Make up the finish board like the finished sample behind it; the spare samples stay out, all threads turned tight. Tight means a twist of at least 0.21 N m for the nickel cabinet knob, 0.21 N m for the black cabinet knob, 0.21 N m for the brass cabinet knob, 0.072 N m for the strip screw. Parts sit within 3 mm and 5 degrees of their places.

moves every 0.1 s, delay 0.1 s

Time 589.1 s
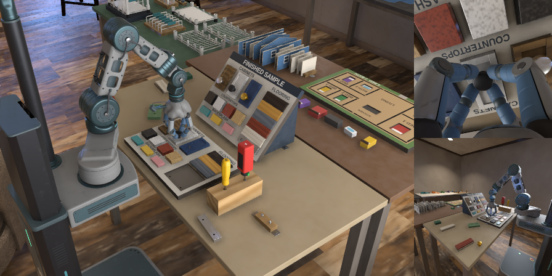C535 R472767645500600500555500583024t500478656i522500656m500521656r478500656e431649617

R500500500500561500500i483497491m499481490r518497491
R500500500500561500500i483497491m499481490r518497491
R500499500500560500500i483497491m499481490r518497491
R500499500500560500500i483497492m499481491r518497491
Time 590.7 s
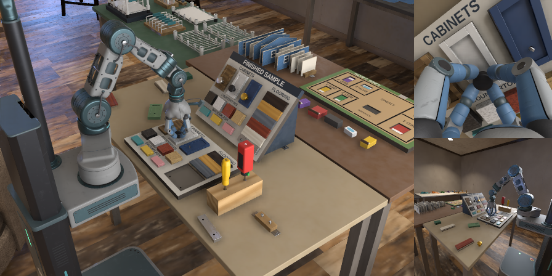C535 R472767644500600500429500430024t500478656i522500656m500521657r478500656e428652617

Ri483497492m499481490r518497491
Ri483497492m499482490r518497491
Ri484497492m499481490r518497491
Rt500507497i489498495m499488494r512498494
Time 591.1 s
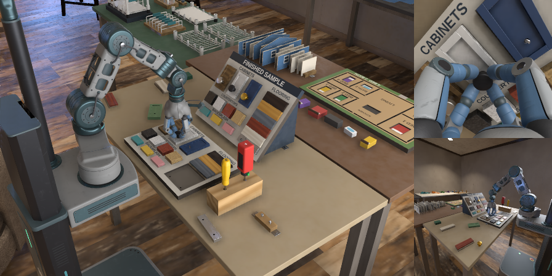C535 R472767644500600500422500438024t500478656i522500656m500521656r478500656e426653617

R501499500500498500500t500502499i497500499m500497499r503500499
R500499500500489500500t500498500i502500500m500502500r498500500
R500499500500468499500t500497500i503500500m500503500r497500500
R500500500500449499500
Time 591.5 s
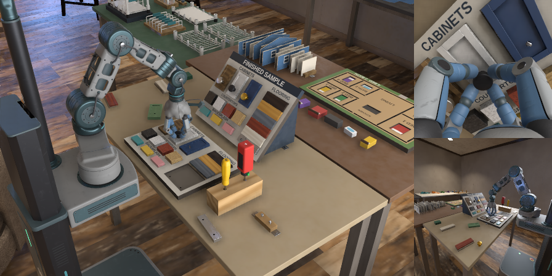C535 R472767644500600500430500429028t500476656i523500656m500523657r476500657e426653617

R500500500500441500500
R500500499500439501500
R500500499500439500500t500499500i501500500m500502500r498500500e501501500
R499500500500439500500i502500500
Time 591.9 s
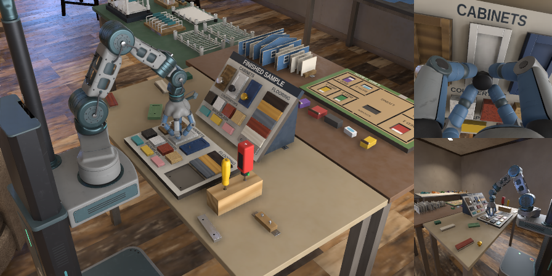C535 R472767644500600500508500400031t500475656i525500656m500525657r475500657e427652617

R499500501500439500500t500498501i502500501
R500500500500439500500i502500501m500502501r498500501
R500500500500439500500t500498501i502500501
R500500500500440500500e499501500
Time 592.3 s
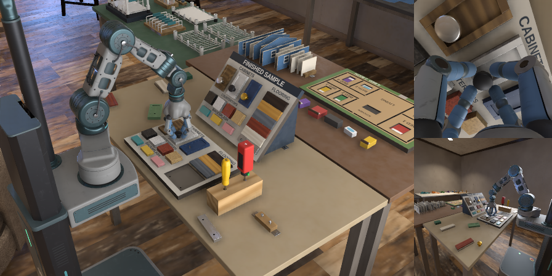C535 R472767645500600500583500445035t500473657i527500657m500527657r473500657e427652617

R501500499500440500500m500501500
R500500499500439500500
R500500500500439500500
R501500500500440500500
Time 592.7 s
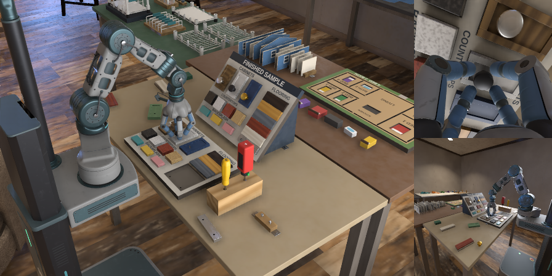C535 R472767644500600500595500530037t500472657i528500657m500528657r472500658e427652617

R500500500500440500500
R500500500500439500500
R500500500500439500500
R500500500500439500500e499500500
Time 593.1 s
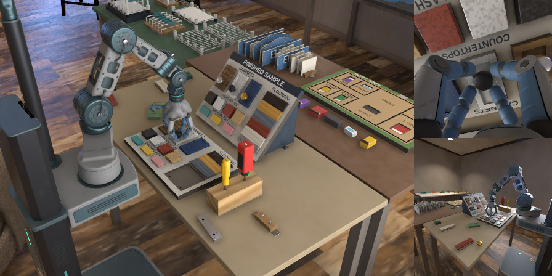C535 R472767644500600500536500593037t500472657i528500657m500528657r472500658e429651617

R500500500500440500500
R499500500500440499500
R500500500500439499500
R501500500499439500500
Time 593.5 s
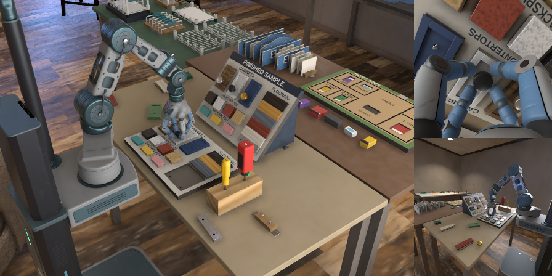C535 R472767644500600501450500587037t500472657i528500657m500528657r472500658e429651617

R500499500499439500500
R500499500500440500500
R500500499500440500500
R500500500500447500500e500500499
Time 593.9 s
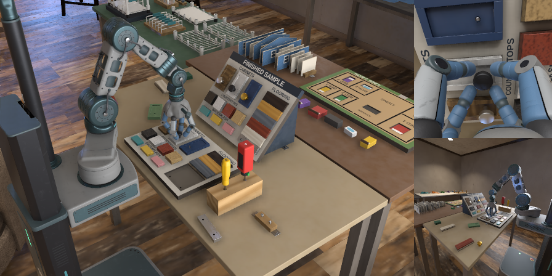C535 R472767644500600500401500515037t500472657i528500657m500528657r472500658e430650617

R500500500500469500500
hold
R500500500500499500500
hold
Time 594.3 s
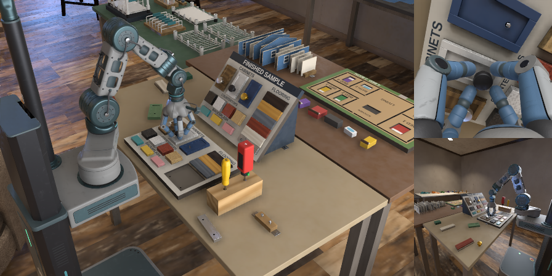C535 R472767644500600500403500476037t500472657i528500657m500528657r472500658e430650617

R500500500t500504500i496500500m500495500r505500500
R500500500500502500500
R500500499500511500500t500504500i496500500r505500500
R500500500500532500500t500504500i496500500m500495500r505500500
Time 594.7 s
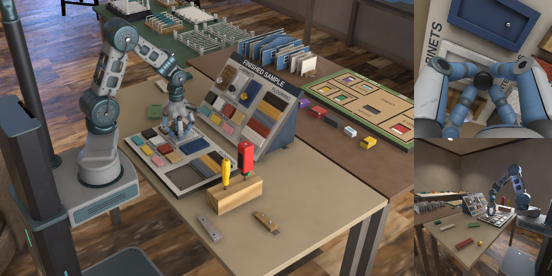C535 R472767644500600500402500479030t500475657i525500657m500525657r476500658e431650617

R500500500500551500500t500504500i496500500m500495500r501500500
R500500500500559500500t500499500i498500500m500499500
R501500500500561500500t500503498i494500497m500493496r508500496
R501500500500561500500t500509495i486500493m500485492r517500492
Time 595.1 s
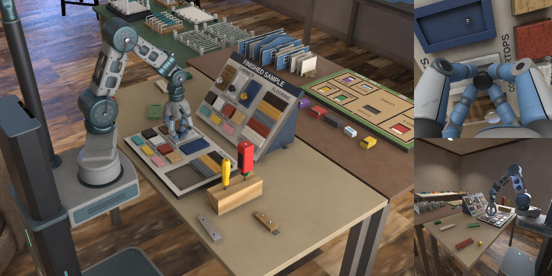C535 R472767644500600500413500550028t500476658i523500658m500523658r476500658e430650617

R501500500500561500500t500514493i479500489m500478488r523500488
R500500500500561500500t500513494m500479489e494502500
R500499500500561500500
R500499499500560500500r520500490
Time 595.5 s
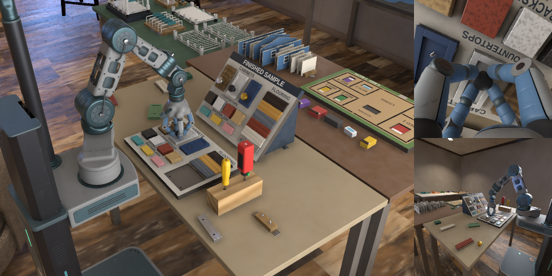C535 R472767645500600500485500599024t500478656i522500657m500522657r478500657e429651617

R501499500500560500500
R500499500500561500500
R500499500500561500500
R501499500500561500500
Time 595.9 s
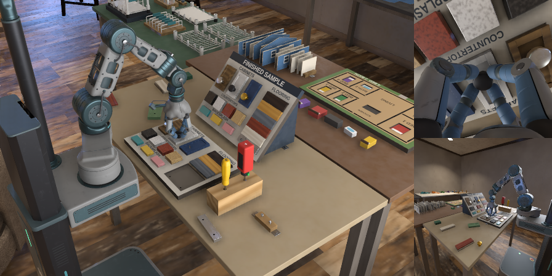C535 R472767645500600500568500574024t500478656i522500657m500522657r478500657e428651617

R500499499500561500500
R500499499500561500500e496503499
R500499500500560500500
R500499499500560500500
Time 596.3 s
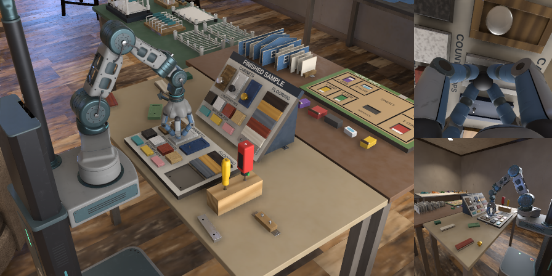C535 R472767645500600500600500493024t500478656i522500657m500522657r478500657e428652617

R501499499500561500500
R500499499500561500500
R500499500500561499500
R500499500500561500500
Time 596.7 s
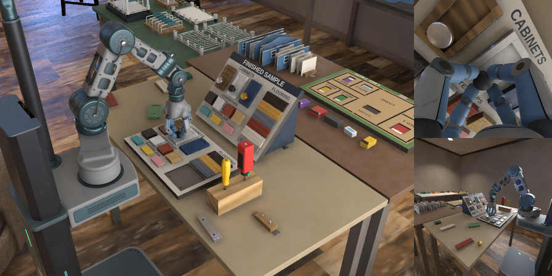C535 R472767645500600500557500418024t500478656i522500657m500522657r478500657e427652617

R500499500500561500500
R500499499500561500500e497502499
R500499499500560500500
R500499499500560500500
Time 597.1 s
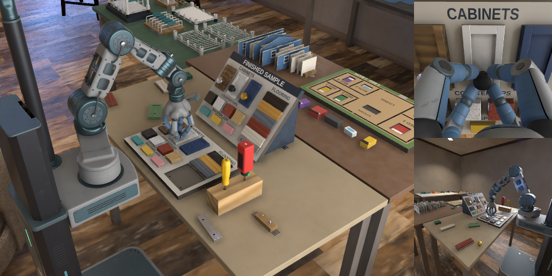C535 R472767644500600500471500404024t500478656i522500657m500522657r478500657e427653617

R500499500500554500500
R500499500500532500500
hold
hold
